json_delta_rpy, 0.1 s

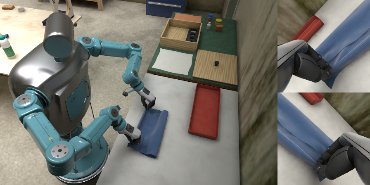R 521 -112 36, 2 0 -100, 100 0 2, 0, tips 15 33 123, 19 46 124, 5 45 124. L 521 126 35, 2 0 -100, -100 0 -2, 0, tips 14 -37 125, 21 -47 125, 5 -47 126. Base. Camera 723 -630 962, -23 66 -72, 95 32 0

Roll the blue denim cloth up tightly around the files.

{"right": {"position": {"x": 10.9, "y": -0.2, "z": 0.1}, "rotation": {"roll": -0.3, "pitch": 0.9, "yaw": 0.0}}, "left": {"position": {"x": 11.4, "y": 0.7, "z": 0.0}, "rotation": {"roll": 0.1, "pitch": 1.1, "yaw": 0.0}, "index": {"index_x": -0.6, "index_y": 1.1, "index_z": -0.8}}}
